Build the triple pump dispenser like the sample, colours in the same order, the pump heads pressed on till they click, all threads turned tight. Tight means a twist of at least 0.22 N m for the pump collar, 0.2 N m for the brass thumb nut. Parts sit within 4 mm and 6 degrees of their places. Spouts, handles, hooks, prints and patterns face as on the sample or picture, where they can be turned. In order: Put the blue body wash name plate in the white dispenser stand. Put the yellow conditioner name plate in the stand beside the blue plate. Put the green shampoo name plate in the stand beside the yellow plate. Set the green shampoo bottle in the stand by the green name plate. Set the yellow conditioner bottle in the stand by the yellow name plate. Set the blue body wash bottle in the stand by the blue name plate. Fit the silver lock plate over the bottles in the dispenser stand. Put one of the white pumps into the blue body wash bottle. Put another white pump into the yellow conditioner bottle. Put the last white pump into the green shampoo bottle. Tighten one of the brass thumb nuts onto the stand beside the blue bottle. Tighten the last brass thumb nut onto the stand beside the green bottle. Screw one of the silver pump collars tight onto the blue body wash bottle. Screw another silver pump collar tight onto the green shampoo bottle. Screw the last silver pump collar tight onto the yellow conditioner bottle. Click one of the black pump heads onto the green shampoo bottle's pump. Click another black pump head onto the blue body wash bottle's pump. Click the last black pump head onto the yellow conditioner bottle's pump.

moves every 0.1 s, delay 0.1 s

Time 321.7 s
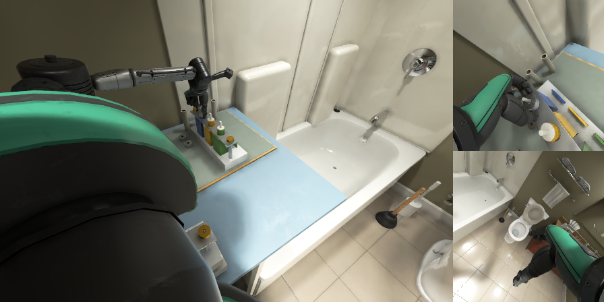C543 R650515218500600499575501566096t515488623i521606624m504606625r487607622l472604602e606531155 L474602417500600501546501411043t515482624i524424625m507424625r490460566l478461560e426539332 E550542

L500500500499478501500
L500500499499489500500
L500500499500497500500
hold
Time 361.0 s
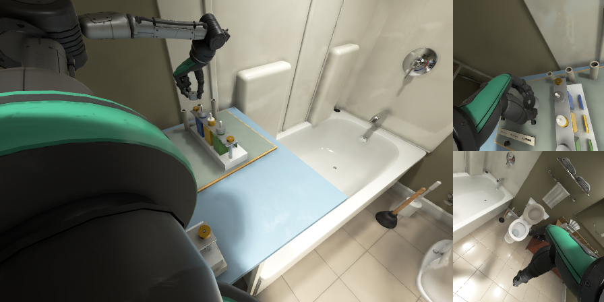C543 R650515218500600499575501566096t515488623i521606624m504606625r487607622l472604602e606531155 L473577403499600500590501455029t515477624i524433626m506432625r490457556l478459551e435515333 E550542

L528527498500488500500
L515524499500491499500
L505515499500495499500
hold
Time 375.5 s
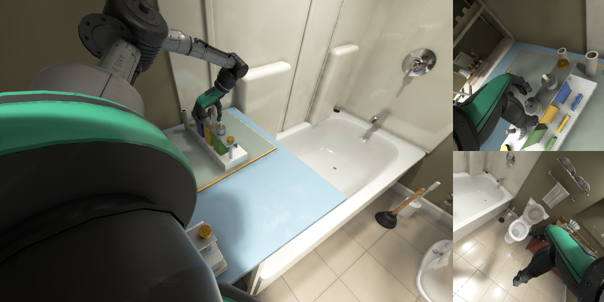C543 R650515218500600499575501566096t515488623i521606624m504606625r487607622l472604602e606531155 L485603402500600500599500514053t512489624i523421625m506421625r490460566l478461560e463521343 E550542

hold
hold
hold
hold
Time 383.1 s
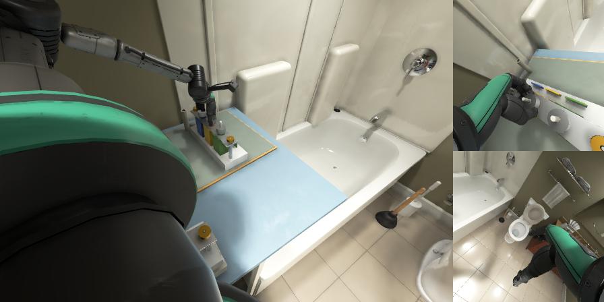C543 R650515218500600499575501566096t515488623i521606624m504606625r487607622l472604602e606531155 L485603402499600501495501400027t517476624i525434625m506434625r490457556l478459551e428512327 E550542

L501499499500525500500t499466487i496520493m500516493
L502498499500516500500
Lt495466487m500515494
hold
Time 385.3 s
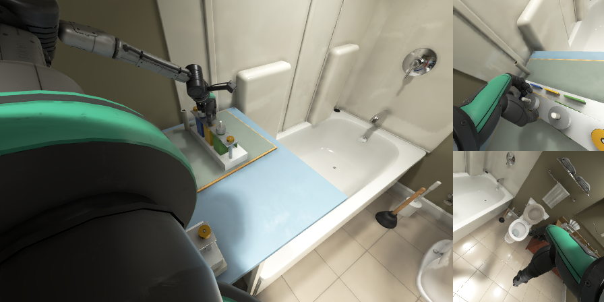C543 R650515218500600499575501566096t515488623i521606624m504606625r487607622l472604602e606531155 L485603402499600500500500400043t515482624i523424626m506424625r490460566l479461559e429513328 E550542

L499500500500469501500e508523513
L498501500500479501500
L499500500500489500500
hold
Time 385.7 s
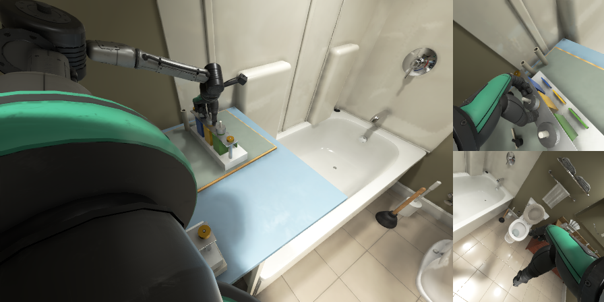C543 R650515218500600499575501566096t515488623i521606624m504606625r487607622l472604602e606531155 L485602403499600501545501411043t515482624i523424626m506424625r490460566l479461559e432522333 E550542

hold
hold
hold
L501500500t500498500i500504499m500502500
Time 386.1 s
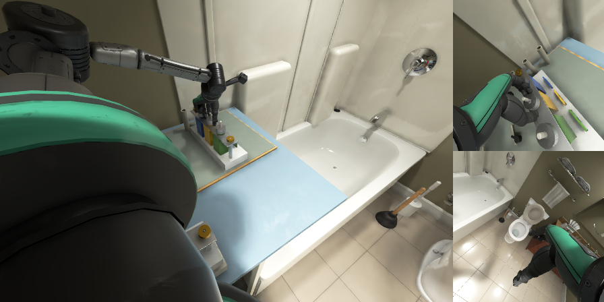C543 R650515218500600499575501566096t515488623i521606624m504606625r487607622l472604602e606531155 L485602402500600501547501412043t515482624i523424626m506424625r490460566l479461559e432522334 E550542

Lt500495500i500506499m500504500
L500500499i500505500m500504500
Lt499496500i500504500m500504500
Lt499496500i500504500m500504500
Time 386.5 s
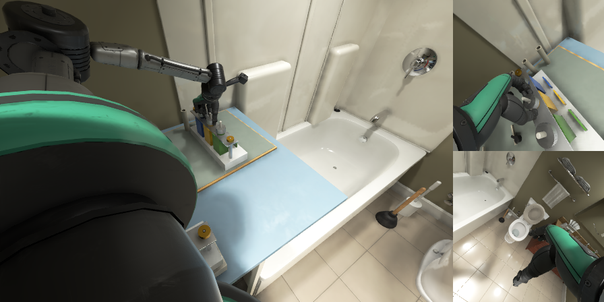C543 R650515218500600499575501566096t515488623i521606624m504606625r487607622l472604602e606531155 L485602402500600501547501412034t516478624i523430625m506428625r490460566l479461559e432522334 E550542

Lt500496500i501500500m500504500
L500500500t500501500i500499500m500504500
Lt501488497i499506498m500505498r500500499l500500499
Lt502477493i498512497m500509496r500500497l500500497
Ll501500497
L500499500500501500500t502476492i499512497m500510496r500500497
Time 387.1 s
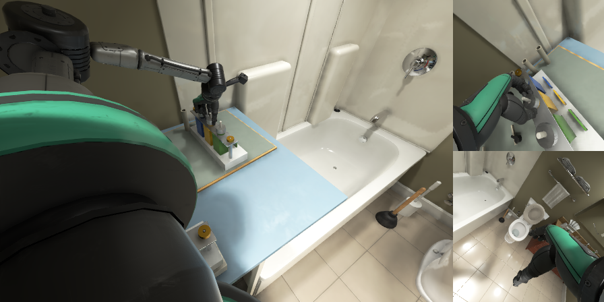C543 R650515218500600499575501566096t515488623i521606624m504606625r487607622l472604602e606531155 L485603402500600500547501412028t515475624i524431625m506431625r490460564l479461558e432522334 E550542

L500499500500507500500r500500497l501499497
L500500500500515500500
L500499500500525500500t501475492i498513497m500511497r500500497l500500498
L500499500500530500500t500472490i498515496m500512496r500499497l500500498
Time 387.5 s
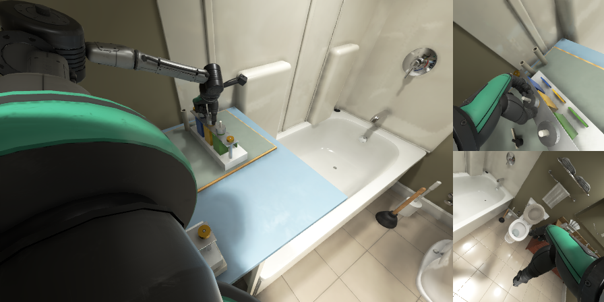C543 R650515218500600499575501566096t515488623i521606624m504606625r487607622l472604602e606531155 L485603402499600500538501407027t518474624i524431625m506432624r490460561l479460555e430522333 E550542

L501499500500527500500t497468488i498517495m500514495l500500498
L501499500500521500500t495467486i498519494r500499498l500499498
L502499500500518500500t492467487
L502499500500515499500t490468487r499499499l500499499e501490496
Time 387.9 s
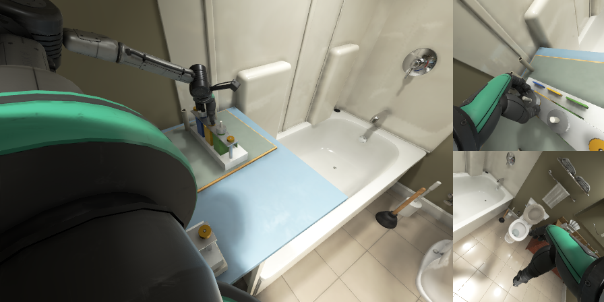C543 R650515218500600499575501566096t515488623i521606624m504606625r487607622l472604602e606531155 L485602402499600501501501400026t524473624i523431625m506434624r490459558l479460552e428515328 E550542

L502499500500509499500
Lt487468486r499499499l500499499
hold
Lt486468487r500499499
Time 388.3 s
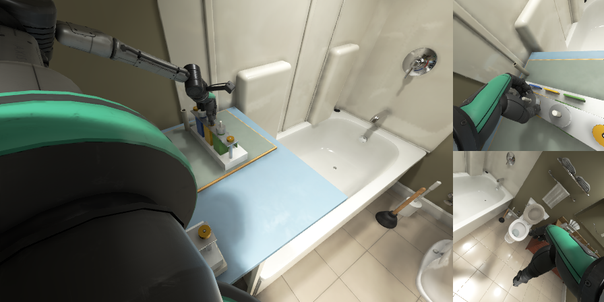C543 R650515218500600499575501566096t515488623i521606624m504606625r487607622l472604602e606531155 L485602402499600501488501401025t525473624i524431625m505434624r490458556l478459551e428512327 E550542

L501500500500503500500
L501500500500509500500t485468486i498517494
L501500500500514500500
L501500500500517500500t483468486i498517495
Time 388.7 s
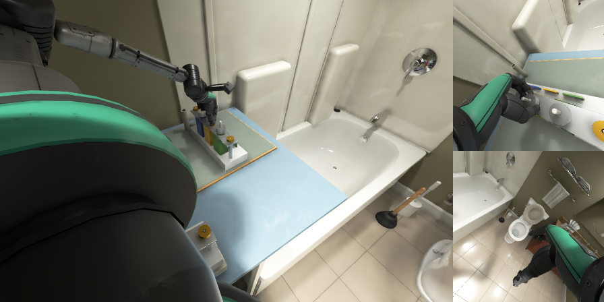C543 R650515218500600499575501566096t515488623i521606624m504606625r487607622l472604602e606531155 L485602402499600501481501402025t524472624i524432625m505433624r490457556l478458551e428512327 E550542

L500500500500517500500
L500500500500511499500
L495500501500504500500i499509497m501516493
hold
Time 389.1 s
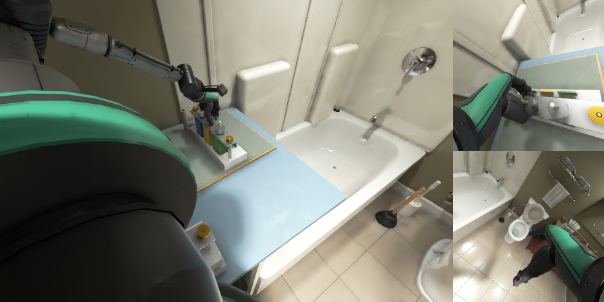C543 R650515218500600499575501566096t515488623i521606624m504606625r487607622l472604602e605531155 L485602402500600501464501407022t520471624i523438624m505431625r490457556l478458551e427510326 E550542

hold
L495500502500501501500t493477491i499506498m500513495
Lt496492498i500503500m500505499
Lt500501500i499500500m499500500
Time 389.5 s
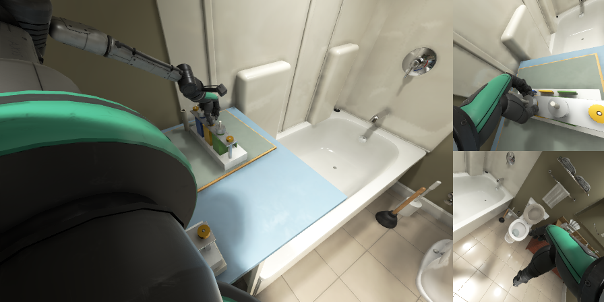C543 R650515218500600499575501566096t515488623i521606624m504606625r487607622l472604602e605531155 L486602402500600501464501407023t521471624i524436624m506431625r490457556l478458551e427510326 E550542

Lt498501500i499499500m500499500
Lt497501500i499499500m500498500
Lt497501500i500499500m500497500
Lt497506500i500495500m500495500r500501501l500501501
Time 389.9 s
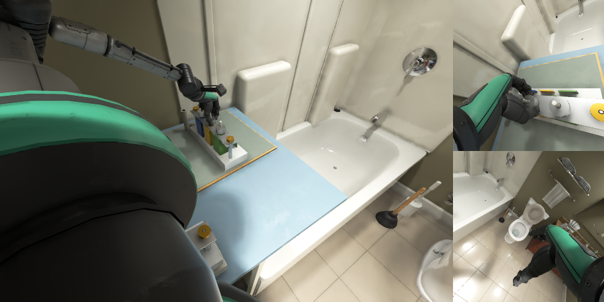C543 R650515218500600499575501566096t515488623i521606624m504606625r487607622l472604602e606531155 L485602402499600501463501407028t522475624i524434625m506429625r490457556l478458551e427510326 E550542

Lt495509500i500491500m500494500r500501502
Lt494508500i499490500m500497500r500502506l500501504
Lt496503500i500495500m501500500r500501505
L500498499t498496500i500503500m500503500r500501508l501501507
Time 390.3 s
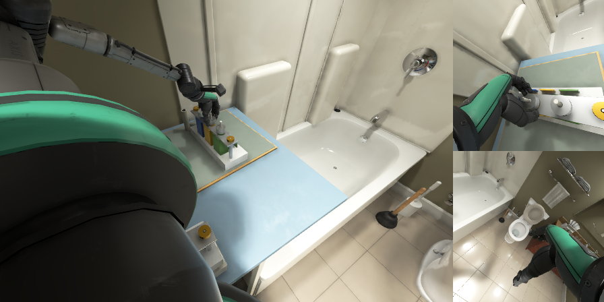C543 R650515218500600499575501566096t515488623i521606624m504606625r487607622l472604602e606531155 L485602402499600501463501407045t516483624i524423625m506423625r490459560l478460553e428510326 E550542

L500487499500501500500t500494500i500510500m500508500
L500476499500502500500i500506500m500505500
L498469496500508500500t500496500i500504500m500505500
L494469490500515500500t500497500i500503500m500504500
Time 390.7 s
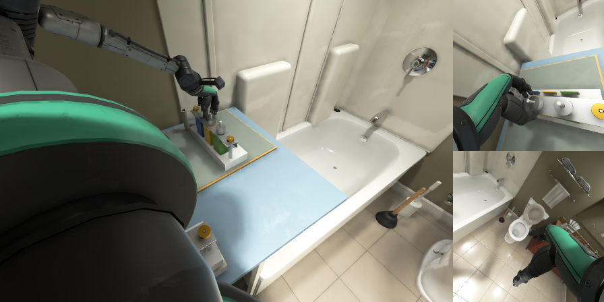C543 R650515218500600499575501566096t515488623i521606624m504606625r487607622l472604602e606531155 L485596402499600501460501408033t515478624i524431625m506430625r490460566l479461559e427507324 E550542

L488476482500518500500t500497500
L483485475499518500500t500499500i500499500m501500500
L481496471499519500500t500491498i499504499m500504498r500500499l500500499
L480505469499519500500t500499500i500501500m500501500l501500500
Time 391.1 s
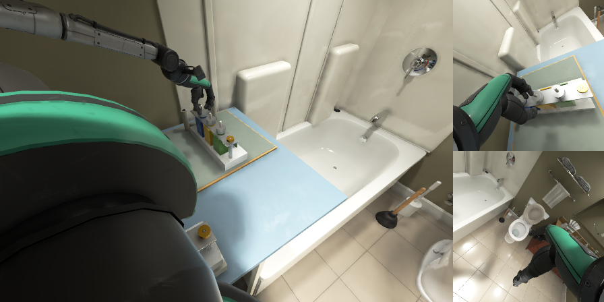C543 R650515218500600499575501566096t515488623i521606624m504606625r487607622l472604602e606531155 L479586394499600502439501421027t515475624i524433625m507433625r490460566l479461559e419505314 E550542

L481510469500519500500t500493498i500503499m499504499
L481513470500519501500t502482495i499508498m499509497r500500497l500500498
L481516470499519501500t500498500i500500501m500501500r500499500l500501500
L482517471499519501500t499508503i501496502m501495502r500500501l500500501
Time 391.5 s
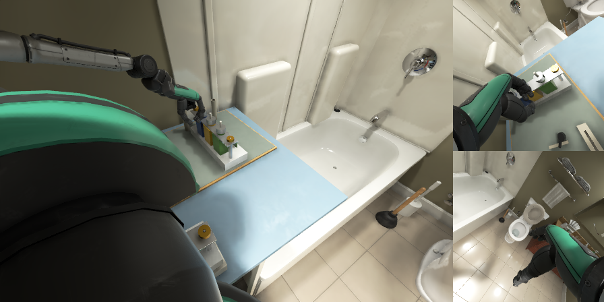C543 R650515218500600499575501566096t515488623i521606624m504606625r487607622l472604602e606531155 L470591380499600502419501441006t516461621i523439623m506440623r490460564l479461558e408512303 E550542

L482517472499519500500
L482516472499519500500l500500501
L482516471500519500500i500499500
L482517471500518500500t500501500
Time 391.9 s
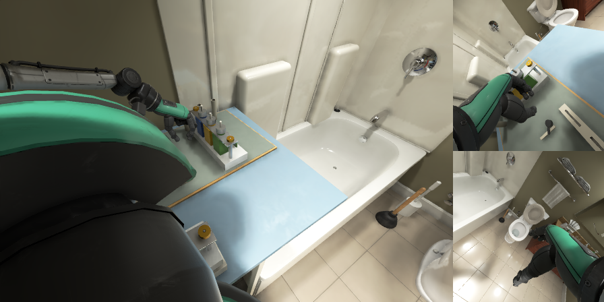C543 R650515218500600499575501566096t515488623i521606624m504606625r487607622l472604602e606531155 L462599368500600502406500466023t515472625i524434626m507434625r490460566l479461560e402519295 E550542

L482517472499518500500
L481516472499519501500
L481516472500519501500
L482516472500518500500
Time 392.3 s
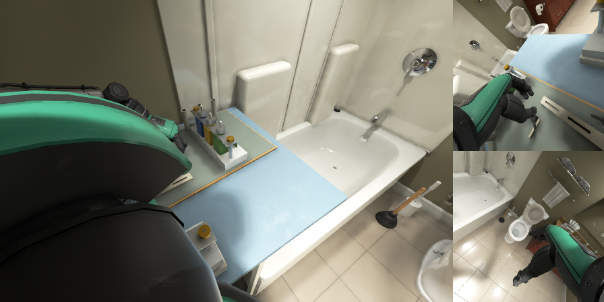C543 R650515218500600499575501566096t515488623i521606624m504606625r487607622l472604602e606531155 L454606355499600502400500493024t515473625i524433626m507434625r490460566l479461560e399524288 E550542

L482516472500518500500
L482517472499519500500
L481517472499519501500
L481516472500518501500
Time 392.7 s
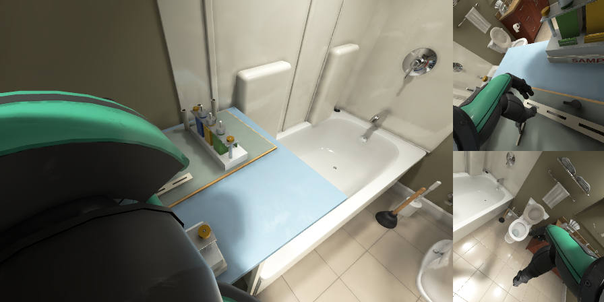C543 R650515218500600499575501566096t515488623i521606624m504606625r487607622l472604602e606531155 L447614342500600501402500521024t515473625i524433626m507434625r490460566l479461560e397527283 E550542

L482516472500518500500
L483517472499518500500
L484518475499518500500
L486519479500516501500
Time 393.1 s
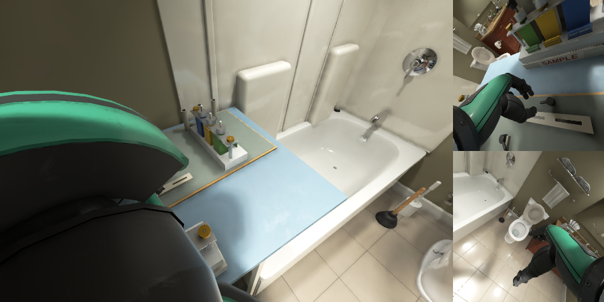C543 R650515218500600499575501566096t515488623i521606624m504606625r487607622l472604602e606531155 L439621330500600501411499546024t515473625i524433626m507434625r490460566l479461560e397528280 E550542

L491518486500512501500
L496515493500508500500
L499509499
L499503500
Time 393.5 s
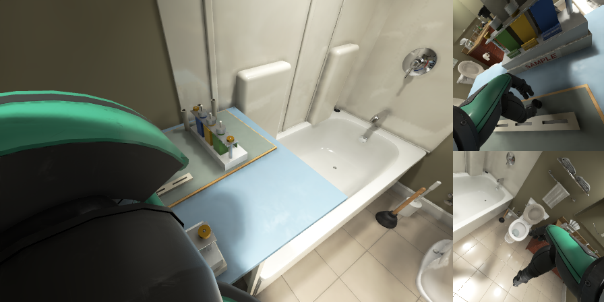C543 R650515218500600499575501566096t515488623i521606624m504606625r487607622l472604602e606531155 L436629325500600502420499560024t515473625i524433626m507434625r490460566l479461560e397529282 E550542

hold
L500499500
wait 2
L501506500500501500500
L501512500499502500500
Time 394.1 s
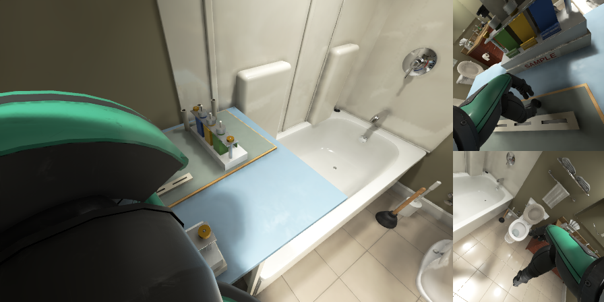C543 R650515218500600499575501566096t515488623i521606624m504606625r487607622l472604602e606531155 L436629325500600502420499560024t515473625i524433626m507434625r490460566l479461560e397529282 E550542

L500512501
L500510501500501500500
L500506500
hold
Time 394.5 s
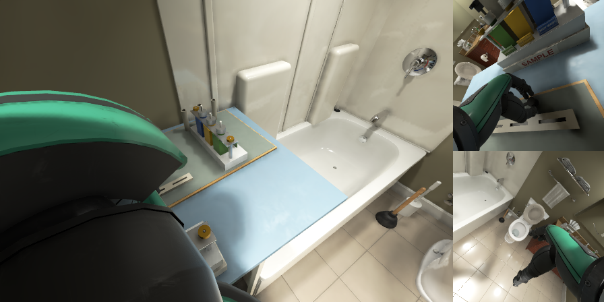C543 R650515218500600499575501566096t515488623i521606624m504606625r487607622l472604602e606531155 L436634325500600501421500562024t515473625i524433626m507434625r490460566l479461560e397531285 E550542

hold
Lt500496500i500504500m500503500
Lt500494500i500506500m500505500
Lt500494500i500506500m500505500
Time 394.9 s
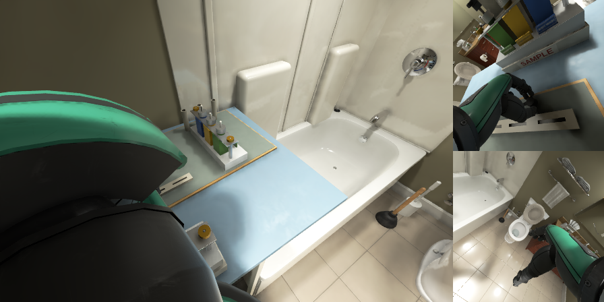C543 R650515218500600499575501566096t515488623i521606624m504606625r487607622l472604602e606531155 L436634325500600501421499562023t515472625i524434626m507434625r490460566l479461560e397532286 E550542

Lt500499500i500501500m500505500
Lt501493498i499504499m499502499l500500499
Lt502486495i498507497m499505497r500500497l501500497
Lt502483494i498508497m499506496
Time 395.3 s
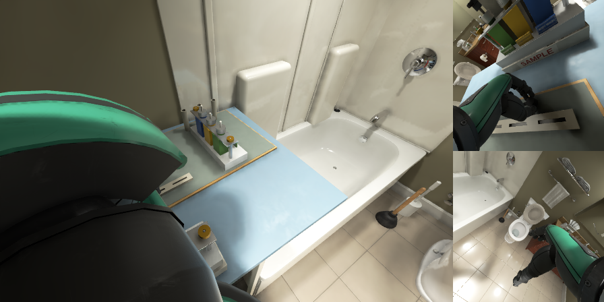C543 R650515218500600499575501566096t515488623i521606624m504606625r487607622l472604602e606531155 L436634325500600501421499562017t515469625i524438626m506438626r490460566l478461559e397532286 E550542

Lt501485495m500506497r500500497l501499497
Lt501485496i499509498m500507498r500500497l501500497
Ll500500498
Lt501484495i499509497m500507497r500500497l500500498
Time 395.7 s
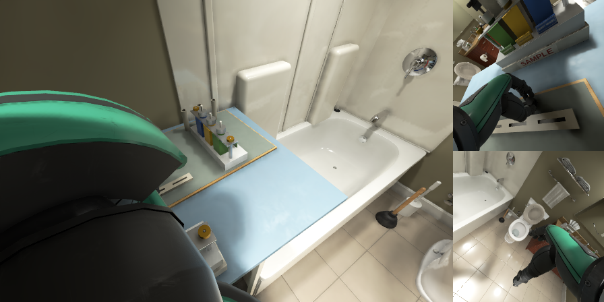C543 R650515218500600499575501566096t515488623i521606624m504606625r487607622l472604602e606531155 L436634325500600501421499562015t515468624i524438626m506438625r490460561l479461555e397532286 E550542

L501498500l500500498
L503490502t502483495i498509497m500507497r500499497l500499498
L506481507l500499498
L515476516500501500500t502483494m500508497r500499498
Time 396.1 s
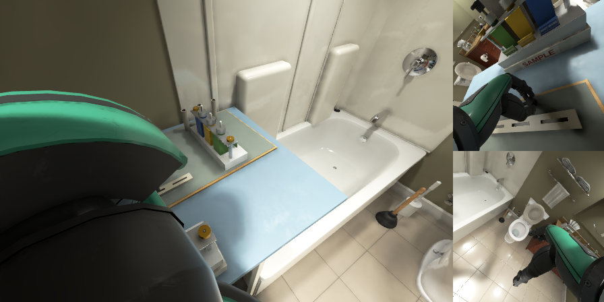C543 R650515218500600499575501566096t515488623i521606624m504606625r487607622l472604602e606531155 L437631326500600501421499562015t515468624i524438626m506438625r490460558l479460553e397531285 E550542

L524474525500502500500
L530474532500502500500r500499499l500499499
L532475535500502500500
L533475536500502500500
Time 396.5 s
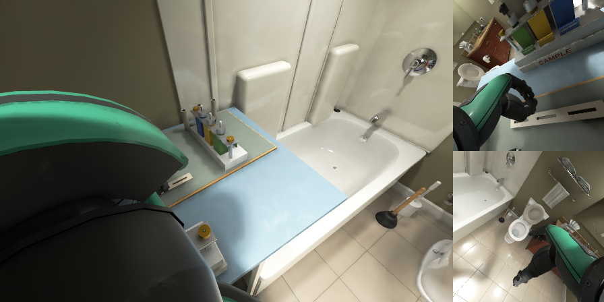C543 R650515218500600499575501566096t515488623i521606624m504606625r487607622l472604602e606531155 L447620338500600501423499564015t515468624i524438626m507438625r490459557l478459551e398530291 E550542

L532475535500502500500r499499499l500499500
L533475534
L533475534500502500500
L532475535
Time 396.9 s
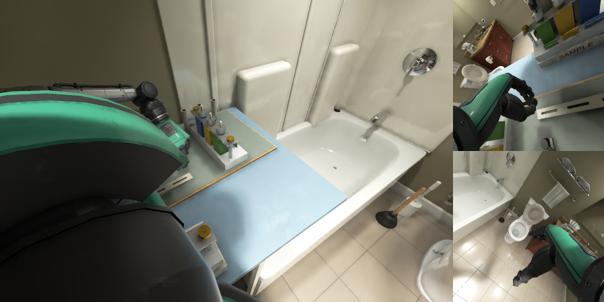C543 R650515218500600499575501566096t515488623i521606624m504606625r487607622l472604602e606531155 L462609353500600501425500566015t515468624i524438626m507438625r490458556l478458551e403533305 E550542

L532475535500502500500
L533474535
L533474535501502500500
L533475535501502500500
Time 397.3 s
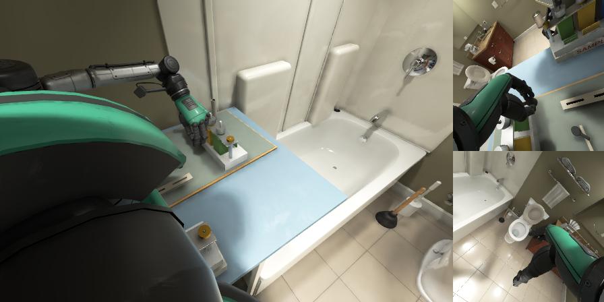C543 R650515218500600499575501566096t515488623i521606624m504606625r487607622l472604602e606531155 L476598368500600500427500568015t515468624i524438626m507438625r490458556l478458551e413536320 E550542

L532476534500502500500
L531477533
L529480531501501500500
L521493523501502500500
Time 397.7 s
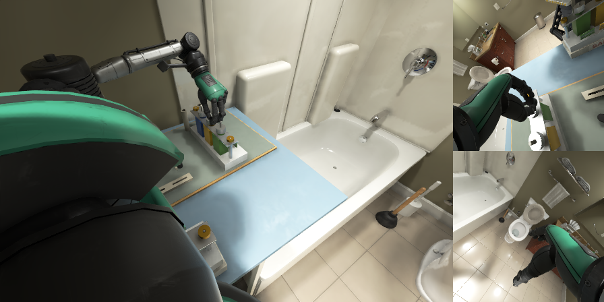C543 R650515218500600499575501566096t515488623i521606624m504606625r487607622l472604602e606531155 L489587383501600500428501570015t515468624i524438626m507438625r490458556l478458551e428539333 E550542

L512505513
L505507506
hold
hold
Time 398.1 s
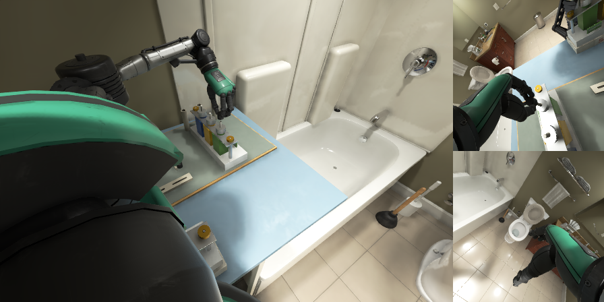C543 R650515218500600499575501566096t515488623i521606624m504606625r487607622l472604602e606531155 L494588389500600500429500571015t515468624i524438626m507438625r490458556l478458551e437541339 E550542

hold
L499504499
L499509500500500501500
L498509501
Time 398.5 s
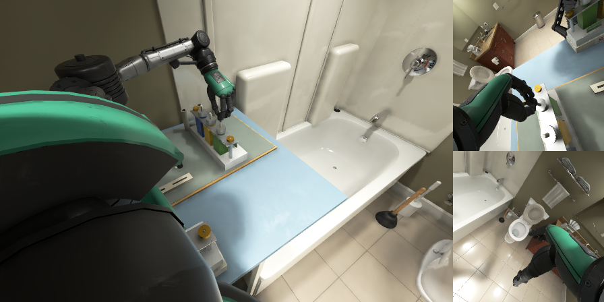C543 R650515218500600499575501566096t515488623i521606624m504606625r487607622l472604602e606531155 L494590389500600501429500571015t515468624i524438626m507438625r490458556l478458551e437541339 E550542

L499506501
L499502500
L499501498
L500501498
